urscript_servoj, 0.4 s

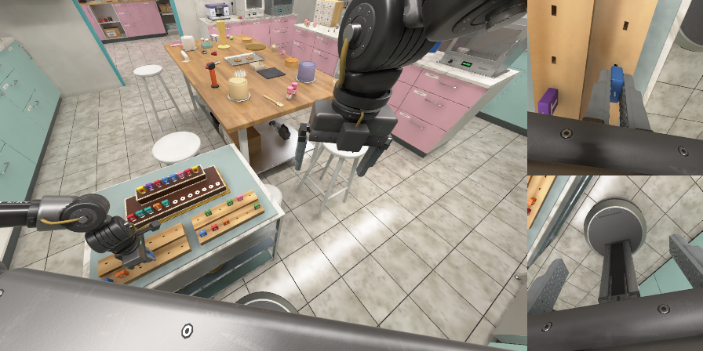R joints 156 8 -127 122 -34 43 -156, 377 -86 499, 0 0 -100, 0 -100 0, 110. L joints 72 78 -119 128 -52 -30 79, 252 440 83, 0 0 -100, -79 -61 0, 11. Torso joints 859. Camera 127 11 750, 64 9 -77, 13 -99 0
servoj([2.7181, 0.1482, -2.2119, 2.1360, -0.5993, 0.7587, -2.7149]) # right
rq_move(0) # right
servoj([1.2611, 1.3543, -2.0806, 2.2393, -0.9128, -0.5245, 1.3772]) # left
rq_move(230) # left
set_torso([0.859])

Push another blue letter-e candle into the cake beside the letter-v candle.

servoj([2.7161, 0.1471, -2.2139, 2.1326, -0.5998, 0.7594, -2.7180]) # right
servoj([1.4111, 1.3275, -1.9752, 2.2118, -1.1284, -0.3550, 1.4697]) # left
rq_move(255) # left
